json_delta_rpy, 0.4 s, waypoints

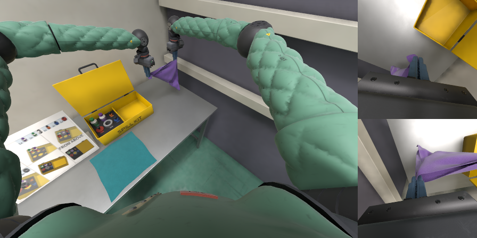R 1037 -59 317, 0 1 -100, -64 77 0, 2. L 875 133 301, 0 0 -100, 55 83 0, 2. Base. Head -5 52. Camera 143 -6 752, 61 -6 -79, -9 -100 0

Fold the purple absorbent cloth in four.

{"right": {"position": {"x": 2.2, "y": 1.8, "z": -2.0}, "rotation": {"roll": -0.2, "pitch": -0.2, "yaw": -0.6}}, "left": {"position": {"x": 4.0, "y": -0.4, "z": -4.0}, "rotation": {"roll": 0.0, "pitch": 0.2, "yaw": 0.0}, "grip": 0.05}, "base": {"forward": 0.1, "left": 0.0, "turn_left": 0.0}}
